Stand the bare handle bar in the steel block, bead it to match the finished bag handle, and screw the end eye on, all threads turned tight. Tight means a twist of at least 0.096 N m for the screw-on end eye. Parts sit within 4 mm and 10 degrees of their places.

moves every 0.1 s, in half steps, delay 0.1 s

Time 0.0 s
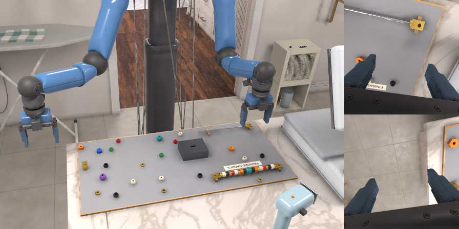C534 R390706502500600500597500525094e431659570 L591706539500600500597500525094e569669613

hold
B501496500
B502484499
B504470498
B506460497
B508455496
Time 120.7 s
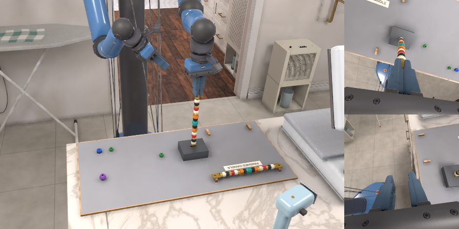C534 R501657566568571521529500404028e434661613 L529659516500600500405500470005e524611595

L500500500
hold
hold
hold
hold
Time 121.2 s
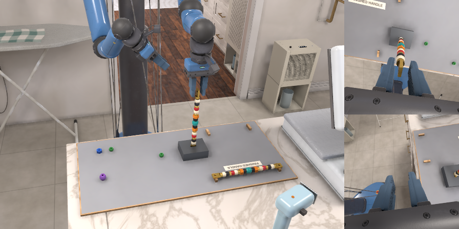C534 R501657566568571521529500404028e434661613 L528659515500600500403500475028e524611595

L500498502500496500500
L500498502500472500500
L500500500500442500500
L500500500500418500500
L500498500500402500500
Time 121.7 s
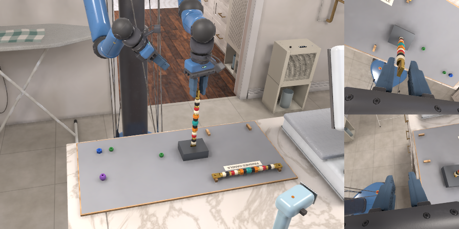C534 R501657566568571521529500404028e434661613 L529659516500600500416500446028e524611595

L500500500500394500500
L500500500500394500500
L500498502500394500500
L500498502500394500500
L500500502500394500500
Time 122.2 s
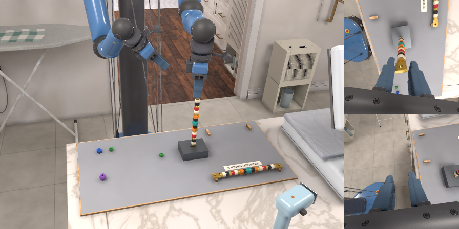C534 R501657566568571521529500404028e434661613 L529659515500600500501500400028e524611595

L500500500500392500500
L500500500500392500500
L498500500500394500500
L498500502500394500500
L500498502500394500500
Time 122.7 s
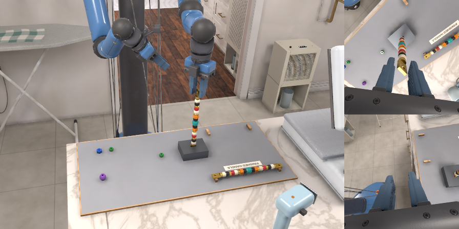C534 R501657566568571521529500404028e434661613 L528659515500600500586500449028e524612595

L500498502500394500500
L500498500500394500500
L500500500500394500500
L500500500500394500500
L500500500500394500500
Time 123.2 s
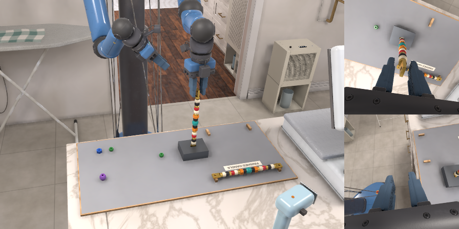C534 R501657566568571521529500404028e434661613 L529659516500600500588500548028e524612595

L500498500500392500500
L500498502500392500500
L500498502500394500500
L500500500500394500500
L500500500500394500500
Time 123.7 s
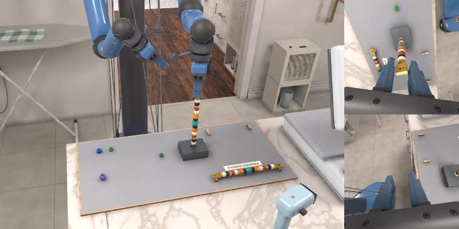C534 R501657566568571521529500404028e434661613 L528659516500600501504499600028e524611595

L500498500498394500500
L500498500498394500500
L500500502500394500500
L500500502500396500500
L500500500500410500500
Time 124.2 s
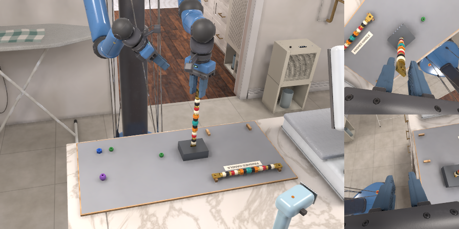C534 R501657566568571521529500404028e434661613 L529659516500600500417500556028e524611595

L500500500500428500500
L500498500500458500500
hold
hold
L500500502500500500472
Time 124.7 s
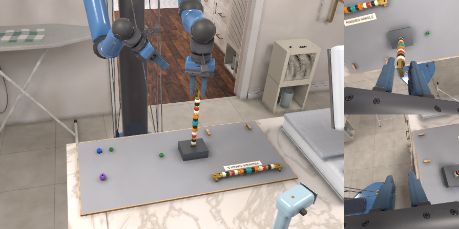C534 R501657566568571521529500404028e434661613 L529659516500600500401500514028e524611594

hold
hold
L500498500
hold
hold
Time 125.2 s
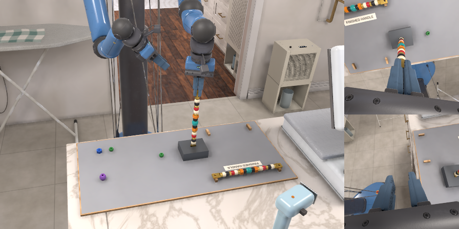C534 R501657566568571521529500404028e434661613 L529659516500600500401500514005e524611595

hold
hold
L498500500500516500500
L498500500500536500500
L498500502500564500500
L500500502500590502500
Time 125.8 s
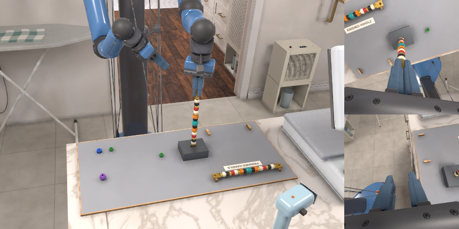C534 R501657566568571521529500404028e434661613 L528659516500600500406500534005e524611594

L500500500500600502500
L500500500500600502500
L498500500500600500500
L498500500500602500500
L500500500500602502500
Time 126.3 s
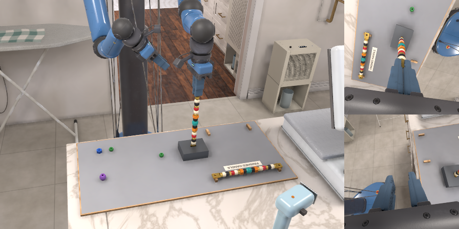C534 R501657566568571521529500404028e434661613 L528659516501600500473500596005e524611595

L500500500500602502500
L500500500500600502500
L500500500500600500500
L500500500500602500500
L500500500500602500500
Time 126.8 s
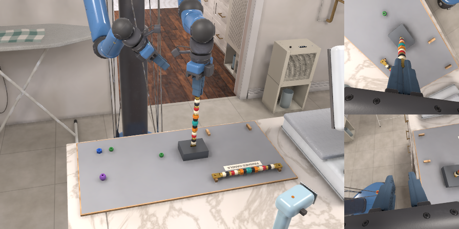C534 R501657566568571521529500404028e434661613 L529659516501600500565499576005e524611595

L500500500500602500500
L500500500500602500500
L500500500500602500500
L500500500500600500500
L500500500500600500500
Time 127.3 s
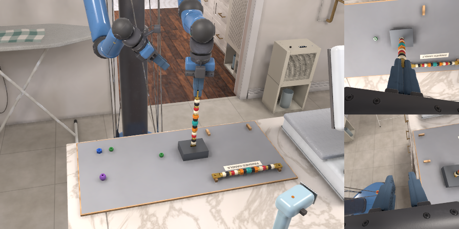C534 R501657566568571521529500404028e434661613 L529659516500600500599500488005e524611595

L498500500500602500500
L498500500500602500500
L500500500500602502500
L500500500500600502500
L500500500498600502500
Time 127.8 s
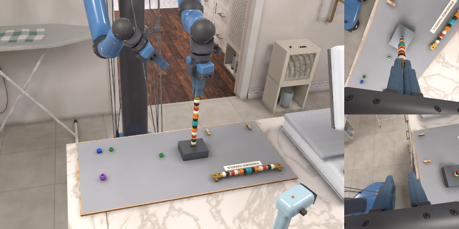C534 R501657566568571521529500404028e434661613 L529659516500600500545500411005e524611595

L498500500498602500500
L498500500500602500500
L498500500500602502500
L500500500500602502500
L500500500500602502500
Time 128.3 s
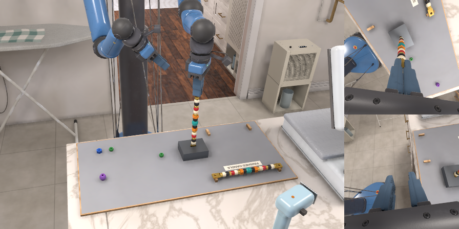C534 R501657566568571521529500404028e434661613 L529659516500600500451500413005e524611595

L500498500500598502500
L498498500500586500500
L498498500500568500523
L500498502500538502500
L500498502
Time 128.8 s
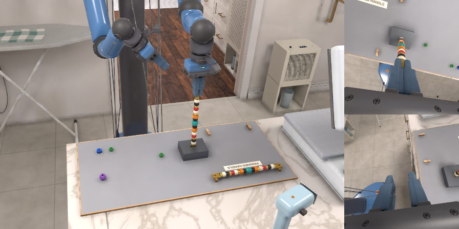C534 R501657566568571521529500404028e434661613 L528659515500600500404500473005e524611594

L498498500500502500500
hold
L500500502
L500500502500494500500
L500500500500470500500
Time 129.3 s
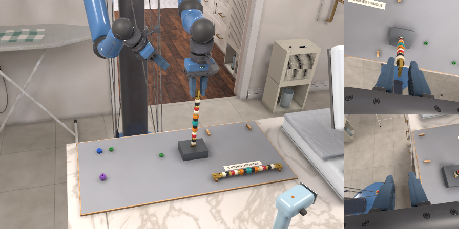C534 R501657566568571521529500404028e434661613 L528659516500600500403500474028e524611594

L500500500500442500500
L500498500498418500500
L500498500498402500500
L500500502500396500500
L500500502500394500500
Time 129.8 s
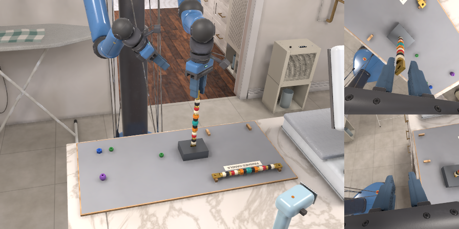C534 R501657566568571521529500404028e434661613 L528659515500600500443500418028e524612595

L500500502500394500500
L500500500500394500500
L500500500500392500500
L500498500500392500500
L500498502500394500500
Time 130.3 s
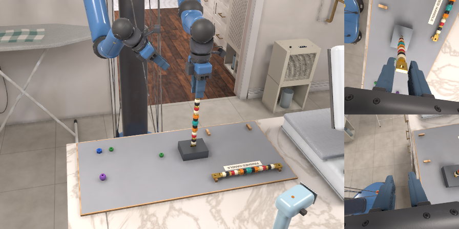C534 R501657566568571521529500404028e434661613 L528659515500600500541500409028e524612595

L500500502500394500500
L500500500500394500500
L500498500500394500500
L500498500500394500500
L500500500500394500500
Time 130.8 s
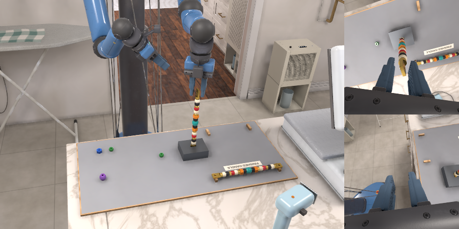C534 R501657566568571521529500404028e434661613 L528659515501600500599499488028e524611595

L500500502498394500500
L500498502498394500500
L500498500500392500500
L500500500500392502500
L500500502500394500500
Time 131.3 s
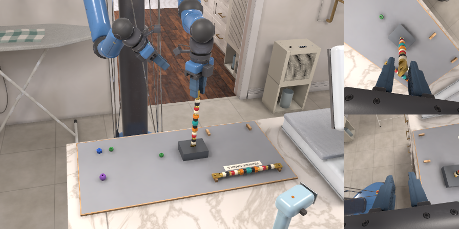C534 R501657566568571521529500404028e434661613 L528659515500600500561500579028e524611595

L500498502500394500500
L500498500500394500500
L500500500500394500500
L500500500500394500500
L500498500500394500500
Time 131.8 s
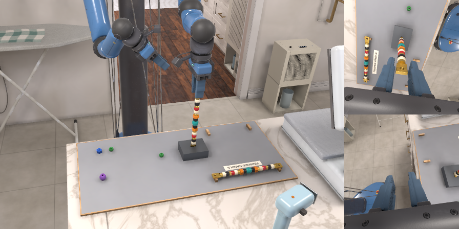C534 R501657566568571521529500404028e434661613 L528659516500600501464500593028e524611594

L500498500500394500500
L500500502500396500500
L500500502500410500500
L500498500500428500500
L500498500500460500500
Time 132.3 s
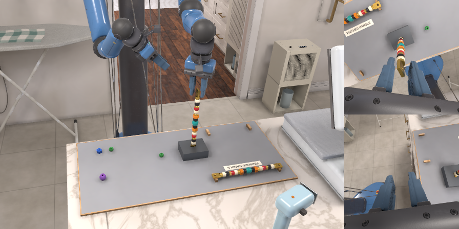C534 R501657566568571521529500404028e434661613 L529659516499600501403499526028e524611595

L498500500498488498500
hold
L500500502500500500472
hold
hold
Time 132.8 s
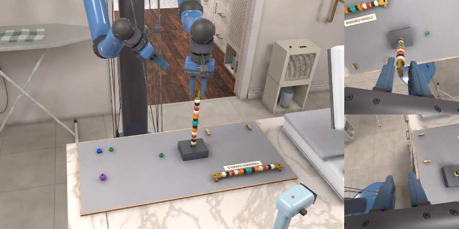C534 R501657566568571521529500404028e434661613 L528659516500600500401500514028e524612595

hold
hold
hold
L498498500
hold
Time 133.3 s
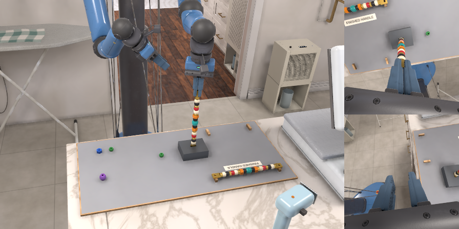C534 R501657566568571521529500404028e434661613 L529659516500600500401500515005e524612595

hold
hold
L500500500500516500500
L502500500500536500500
L502500500500564502500
L500500500500588502500
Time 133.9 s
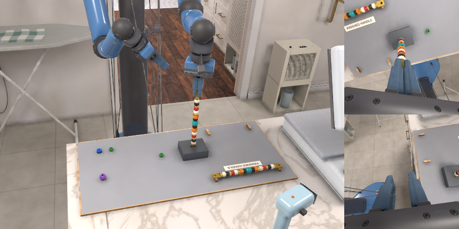C534 R501657566568571521529500404028e434661613 L529659516500600500404500528005e524611595

L500500500500598500500
L498500500500602500500
L500500500500602500500
L500500500500600500500
L500500500500600500500
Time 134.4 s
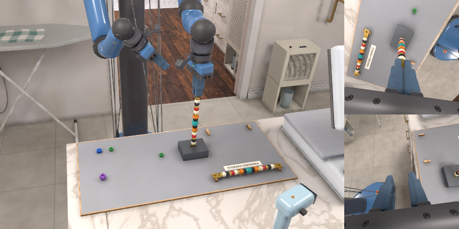C534 R501657566568571521529500404028e434661613 L529659515500600500464500593005e524611594

L500500500500602500500
L500500500500602500500
L500500500500602500500
L500500500500602500500
L500500500500602500500
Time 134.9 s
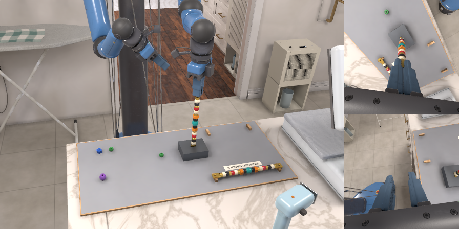C534 R501657566568571521529500404028e434661613 L529659515500600500557499582005e524611594

L500500500500600500500
L500500500498600500500
L500500500498602500500
L500500500500602500500
L500500498500602500500
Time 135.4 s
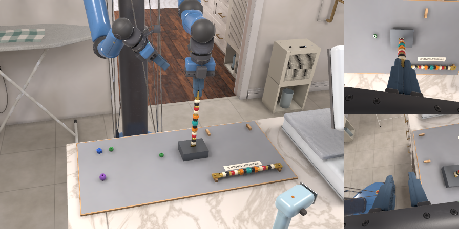C534 R501657566568571521529500404028e434661613 L529659516500600500600500498005e524611595

L500500500498602500500
L500500500498602500500
L500500498500600500500
L498500498500600502500
L498500500500602502500
